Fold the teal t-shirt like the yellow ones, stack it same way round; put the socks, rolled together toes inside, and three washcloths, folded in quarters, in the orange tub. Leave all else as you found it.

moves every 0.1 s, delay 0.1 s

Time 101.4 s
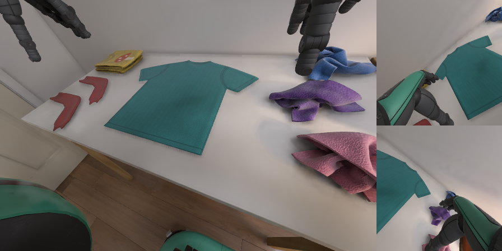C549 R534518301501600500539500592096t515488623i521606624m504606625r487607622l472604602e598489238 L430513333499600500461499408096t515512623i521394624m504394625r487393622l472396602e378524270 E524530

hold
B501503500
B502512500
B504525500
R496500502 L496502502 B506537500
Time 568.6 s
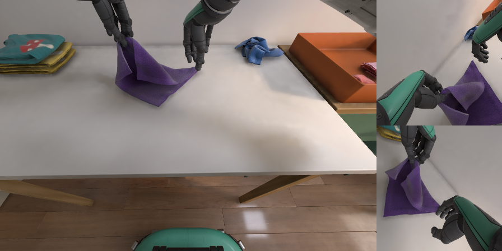C554 R505544342500600500465500594030t515524624i521569625m504569625r488570621l472572609e587520287 L459535352505599513466514407000t515458625i522443625m505446626r487451622l472449610e390498261 E500532

R469510485500503500500
R471513485500503500500
R474514486500503500500
R477515487500503500500e482500505
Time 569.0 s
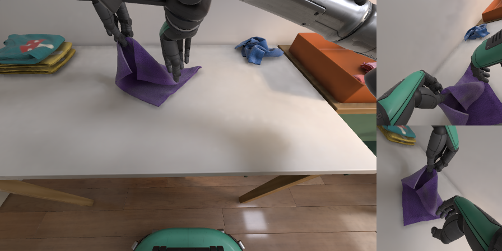C554 R491548335500600500469500595030t515524624i521569625m504569625r488570621l472572609e578521291 L459535352505599513466514407000t515458625i522443625m505446626r487451622l472449610e390498261 E500532

R480515489500502500500
R484512491501502500500
R491507495
hold
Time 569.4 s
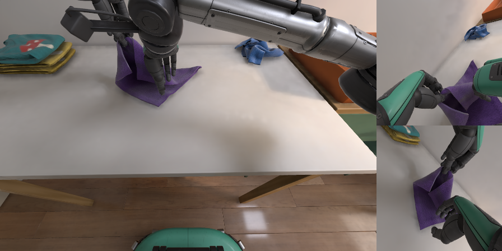C554 R481555330500600500472500596030t515524624i521569625m504569625r488570621l472572609e571522293 L459535352505599513466514407000t515458625i522443625m505446626r487451622l472449610e390498261 E500532

hold
hold
hold
R499503500500503500500
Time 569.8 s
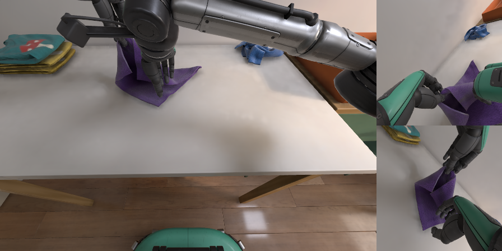C554 R479556329500600500473500596030t515524624i521569625m504569625r488570621l472572609e570522293 L459535352505599513465514407000t515458625i522443625m505446626r487451622l472449610e390498261 E500532

R497508500500506500500
R495511501500508500500
R495512501500508500500
R496511501500508500500
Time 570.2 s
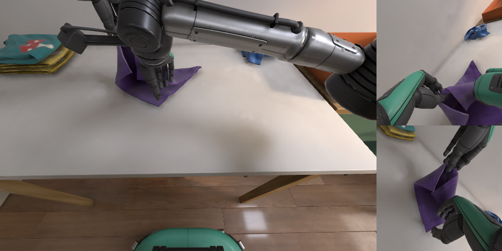C554 R478559330500600500482500598030t515524624i521569625m504569625r488570621l472572609e568523294 L459535352505599513466514407000t515458625i522443625m505446626r487451622l472449610e390498260 E500532

R496509501500507500500
R498505501
R500502500500501500500
R500500499
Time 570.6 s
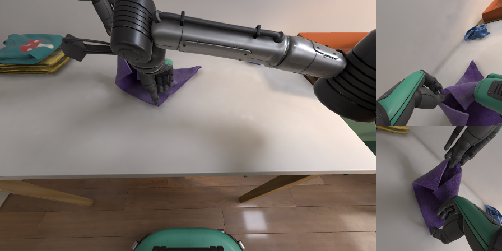C554 R477563330500600500489500599030t515524624i521569625m504569625r488570621l472572609e564525294 L459535352505599513466514407000t515458625i522443625m505446626r487451622l472449610e390498260 E500532

hold
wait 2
R500500500
R500502500
R500503500
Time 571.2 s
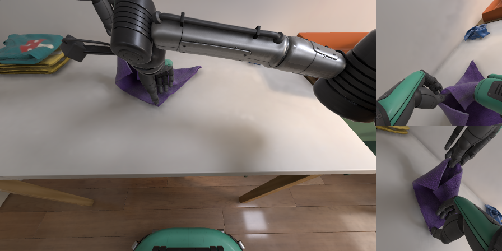C554 R477563330500600500489500599030t515524624i521569625m504569625r488570621l472572609e564525294 L459535352505599513465514407000t515458625i522443625m505446626r487451622l472449610e390498261 E500532

R500503499
R501502499
R501502500
R500503500
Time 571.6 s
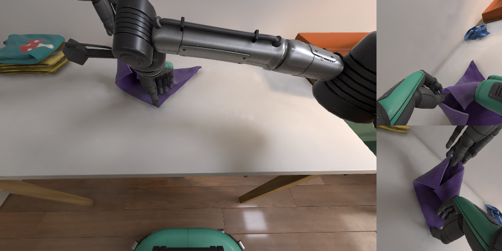C554 R477564330500600500489500599030t515524624i521569625m504569625r488570621l472572609e564525294 L459535352505599513466514407000t515458625i522443625m505446626r487451622l472449610e390498261 E500532

R500503500
R500503500
Ri499500500
hold
Rm500501500
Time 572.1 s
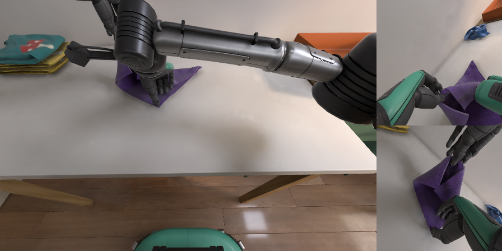C554 R477565330500600500489500599029t515524624i521569625m504569625r488570621l472572609e564526294 L459535352505599513466514407000t515458625i522443625m505446626r487451622l472449610e390498261 E500532

Ri500501500
hold
R501503499t500502500i500498500m500498500r500498500l500497500
R501503498t500504500i500496500m500496500r500496500l500495500
Rl500494500
R500503497t500504500i500496500m500496500r500496500l501494500
R500503496t500504500i500496500m500496500r500496500l501494500
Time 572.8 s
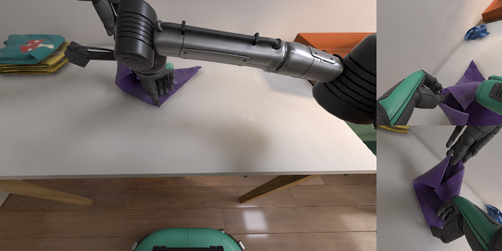C554 R477565330500600500489500599025t515526624i521567625m504566625r488567621l472568609e565526294 L459535352505599513466514407000t515458625i522443625m505446626r487451622l472449610e390498261 E500532

R500503496i500496500r500496500l500494500
R501503496t500503500i500495500m500496500r500496500l500495500
R501503496t500503500i500495500m500496500r500496500l500495500
R500502496t500503500i500495500r500496500l500494500
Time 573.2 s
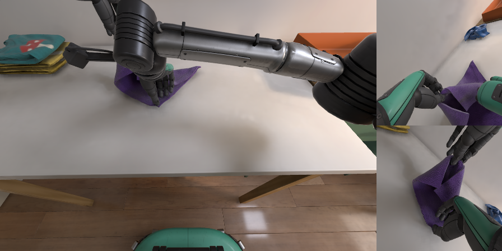C554 R477565329500600500489500599016t515531624i521563625m504562625r488562621l472560609e565526294 L459535352505599513465514407000t515458625i522443625m505446626r487451622l472449610e390498261 E500532

R500503497t500503500i500495500m500496500r500496500l500494500
Rt500504500i500495500m500496500r500496500l500494500
Rt500504500i500494500m500496500r500496500l500494500
Rt500504500i500494500m500495500r500496500
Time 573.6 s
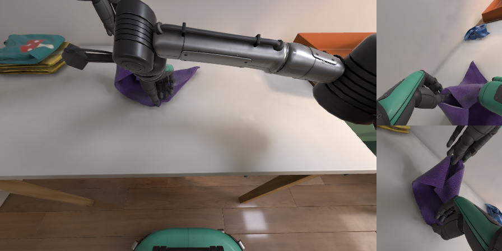C554 R477565328500600500489500599010t515534624i521559626m504559625r488558621l472554609e565526294 L459535352505599513465514407000t515458625i522443625m505446626r487451622l472449610e390498261 E500532

R500503499t500505500i500494499m500495500r500496500
Rt500505500i500493499m500495500r500495500
R500502499t500506500i500493499m500494500r500495500
Rt500507500m500494500r500495500
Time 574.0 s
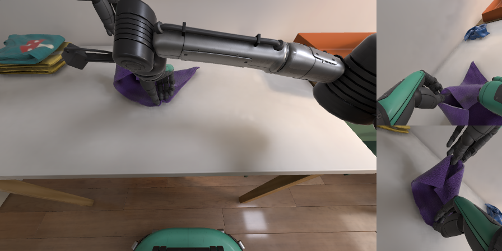C554 R477565328500600500489500599002t515536625i521552626m504554626r488552621l472549610e565526294 L459535352505599513466514407000t515458625i522443625m505446626r487451622l472449610e390498261 E500532

R500503499t499509499m500493499
Rt500512496i500496499m501496498
Rt502526489i499489495m501492495
Rt504536481i498482491m501489493
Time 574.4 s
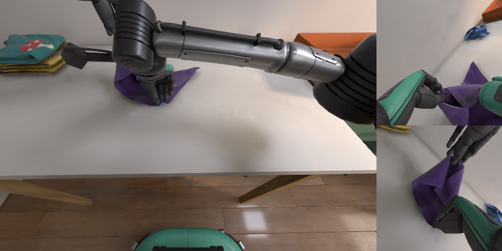C554 R477565328500600500489500599000t515539626i521549625m503551627r487547621l472549609e565526294 L459534352505599513466514407000t515458625i522443625m505446626r487451622l472449610e390498261 E500532

Rt505536480i497480490m501488493
Rt506533482m501492496
hold
Rt507528484
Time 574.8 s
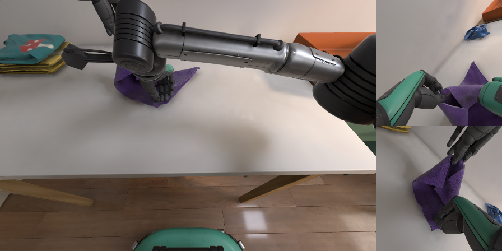C554 R477565328500600500489500599000t512549622i521548625m502547624r488547621l472549609e565526294 L459534352505599513466514407000t515458625i522443625m505446626r487451622l472449610e390498261 E500532

hold
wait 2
L497502502500499500500
L494504505500498500500
L492505507500498500500
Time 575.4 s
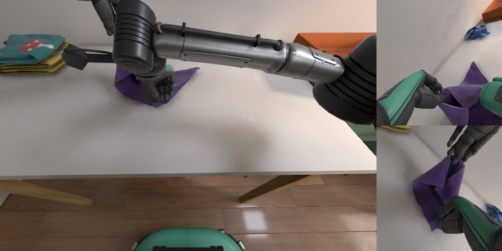C554 R477565328500600500489500599000t512549622i521548625m502548624r488547621l472549609e565526294 L458535352505599513466514407000t515458625i522443625m505446626r487451622l472449610e390498261 E500532

L491505508500498500500
L490507508500497500500
L490508508500496500500
L489509509500496500500
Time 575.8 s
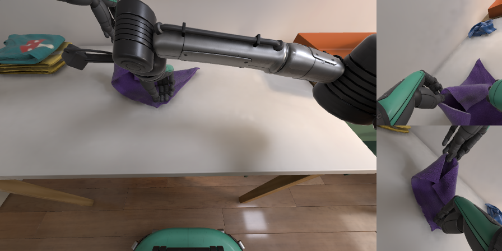C554 R477565328500600500489500599000t512549622i521548625m502548624r488547621l472549609e565526294 L454537355504599513469514406000t515458625i522443625m505446626r487451622l472449610e389499261 E500532

L489510510500497500500
L490511510500497500500
L490511510500496500500
L490512510499495501500
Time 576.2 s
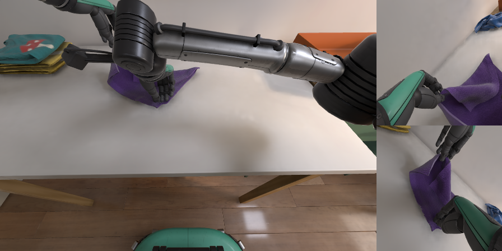C554 R477565328500600500489500599000t512549622i521548625m502548624r488547621l472549609e565526294 L450542359504599513474514404000t515458625i522443625m505446626r487451622l472449610e390501262 E500532

L491514510498495501500
L491514510498496501500
L492514509498496500500
L492514509498496500500
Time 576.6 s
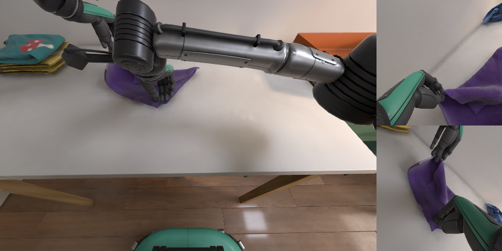C554 R477565328500600500489500599000t512549622i521548625m502548624r488547621l472549609e565526294 L446547363502599511480512403000t515458625i522443625m505446626r487451622l472449610e391501264 E500532

L493514509498496501500
L493514508498496501500
L494513507498496500500
L495512507498497500500
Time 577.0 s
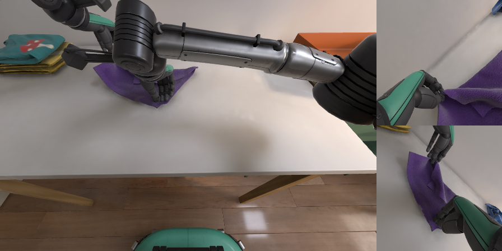C554 R477565328500600500489500599000t512549622i521548625m502548624r488547621l472549609e565526294 L442554367501600508486508401000t515458625i522443625m505446626r487451622l472449610e393502267 E500532

L495511506498498501500
L496510505498498501500
L497508504498498500500
L498504502
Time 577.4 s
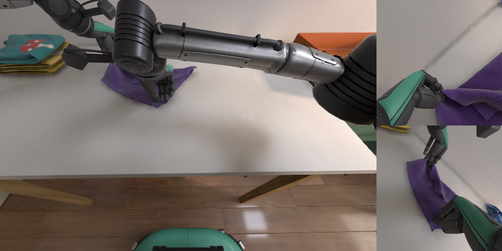C554 R477565328500600500489500599000t512549622i521548625m502548624r488547621l472549609e565526294 L440559370500600505490505401000t515458625i522443625m505446626r487451622l472449610e395503270 E500532

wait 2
L500500500
hold
Lt504466482m500512494
Lt503479489i498510495m500505496r500494500l499494500
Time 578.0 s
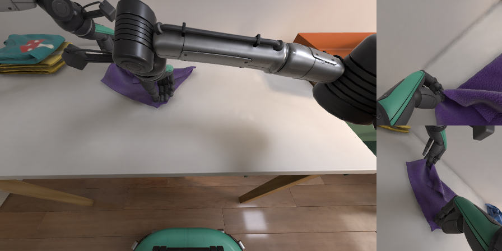C554 R477565328500600500489500599000t512549622i521548625m502548624r488547621l472549609e565526294 L440560370500600504491504400000t515458625i522443625m505446626r487451622l472449610e395504270 E500532

Lt501502498i499497499m500492499r500486501l499486501
Lt500517500i500489500m500486500r500482501l500481500
Lt500519500i500488500m500487499r500488500l501489500
Lt500518501i500490501m500490500r500492499l501494499
